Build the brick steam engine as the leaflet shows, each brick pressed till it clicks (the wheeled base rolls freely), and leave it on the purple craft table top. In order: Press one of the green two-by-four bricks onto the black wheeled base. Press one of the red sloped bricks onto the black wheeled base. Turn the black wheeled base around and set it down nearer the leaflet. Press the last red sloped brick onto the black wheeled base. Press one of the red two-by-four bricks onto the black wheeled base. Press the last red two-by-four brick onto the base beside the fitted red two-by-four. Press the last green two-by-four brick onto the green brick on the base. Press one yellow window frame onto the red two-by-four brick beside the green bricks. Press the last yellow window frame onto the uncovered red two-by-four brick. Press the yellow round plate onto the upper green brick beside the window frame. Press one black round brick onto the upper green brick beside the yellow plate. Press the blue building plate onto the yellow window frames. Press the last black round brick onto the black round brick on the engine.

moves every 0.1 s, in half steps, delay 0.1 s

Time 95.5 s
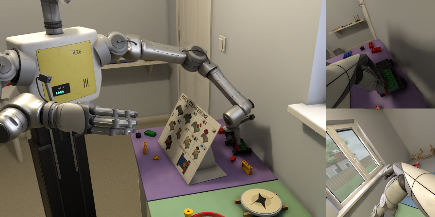C524 R472580432584525547552483416104t509490633i525612635m507613635r489613631e344622431 L585704606528596499522492403000t519453622i519441624m507451568r489453560e532599627

L498490501t501493497
L496474501t501493497
L492456500t500496498i501506497m500499499r500499499
L490438499t500499499i501503498m500500501r500500501
L489430501i501502498m500501503r500501502
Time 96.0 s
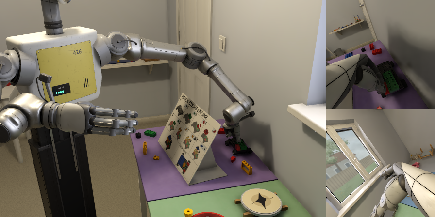C524 R472580432584525547552483416104t509490633i525612635m507613635r489613631e344622431 L585699606528596499522492403000t519453622i519441624m507451567r489453560e532595629

L491438502t500499499m500501504r500502503
L494456500m499501504r500501503
L496476501
Lr500501502
Lm500500501
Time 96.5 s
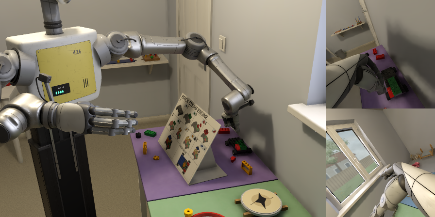C524 R472580432584525547552483416104t509490633i525612635m507613635r489613631e344622431 L583686606528596499522492403000t519454621i520441623m507453572r489455564e532586634

L498498499
Li500502500
Lt499502502i499498503m500500501
Lt496519512i497478512m500500502r500500501
Lt493534515i496462513m500500502r500500503
Lt491550507i497457505m500499504r500501505
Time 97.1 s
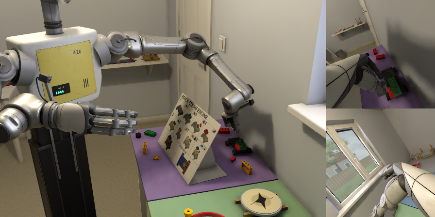C524 R472580432584525547552483416104t509490633i525612635m507613635r489613631e344622431 L583686606528596499522492403010t516465630i517426634m507453574r489456566e532586634

Lt494536500i500474498m500500505r500501505
Lt497521496i501486496
Lt499508498
Lm500500501
L499498502501500498500t501497501i500498500
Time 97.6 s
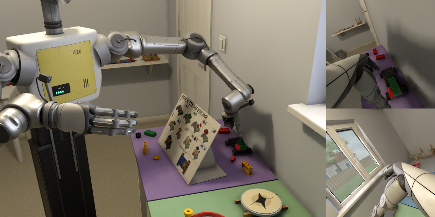C524 R472580432584525547552483416104t509490633i525612635m507613635r489613631e344622431 L583686606528596499522492403072t509510633i516392636m507453580r489457571e532586634

L507496506506498495500t501492501i500502500
L514498508510496495500t502489501i500507500
L517514507510494493500t501496500i500505500
L515532506510496493500t501498500i500504500
L511536505507498496500t500501500i500501500
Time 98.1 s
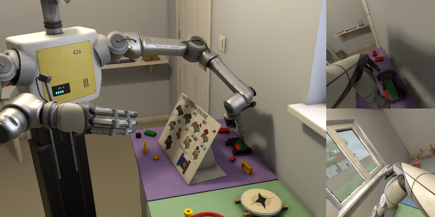C524 R472580432584525547552483416104t509490633i525612635m507613635r489613631e344622431 L587688607532595506525497403059t510501634i516398636m507453580r489457571e533588631

L505530504t500496501i500505501m500500499r500500499
L499518502t500501500i500501500m500501500r500499500
Lt500498499m500500501r500500501
Lt500500499i500499499m500500501r500500501
Lt500501500i500499500
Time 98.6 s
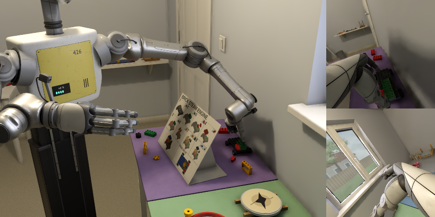C524 R472580432584525547552483416104t509490633i525612635m507613635r489613631e344622431 L588694608533594508526499403056t510499634i516400636m507453581r489457572e533594627

L498500499t500495501i500508501m500500499r500500499
L504518499t501496500i500503500
L508538500t501498499i500502499
L510544501t500499499i500501499
L508538502t501496500i500504500
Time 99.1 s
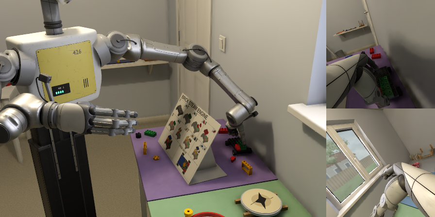C524 R472580432584525547552483416104t509490633i525612635m507613635r489613631e344622431 L590700608533594508526499403051t511496634i516404635m507453580r489457571e533597625

L504524501t501494500i500506500
L500514500t501495500i500506500
Lt501496500i500505500
Lt501496500i500505500
Lt500499500i500501500
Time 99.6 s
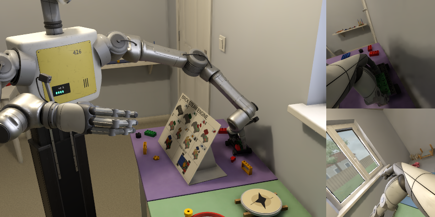C524 R472580432584525547552483416104t509490633i525612635m507613635r489613631e344622431 L591705608533594508526499403041t512490634i516412635m507453580r489457571e533603621

Lt501484499i501516498m500500499r500500499
Lt502468495i503531494m500500496r500500497
Lt503458490i504540488r500500497
Lt503459490m500500497r500500497
Lt503457489i505541488m500500497r500500497
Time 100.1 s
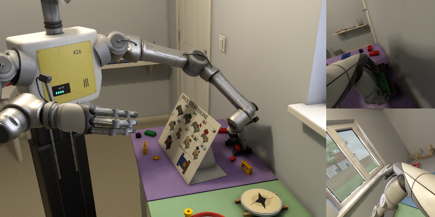C524 R472580432584525547552483416104t509490633i525612635m507613635r489613631e344622431 L591705608533594508525499403038t512487634i514415635m507453576r489457568e533603621

Lt504457489m500500497r500500497
Lt503458489m500500497r500500497
Lt503458489m500500497r500499497
Lt503458489m500500497r500499497
L496486505t502458489m500500497
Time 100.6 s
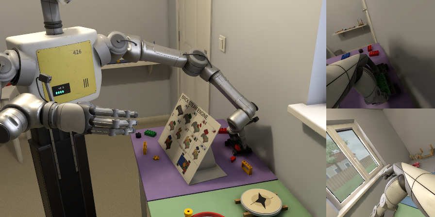C524 R472581432584525547552483416104t509490633i525612635m507613635r489613631e344622431 L591705608533594508525499403037t512487634i514414635m507453571r489456563e533603621

L490464514t502458489m500499497r500499498
L483438522501496498500t502458489
L477414522501492498500t502458489m500499499r500498499
L476404512498486499500t502458489
L478404496496476499500t501458489
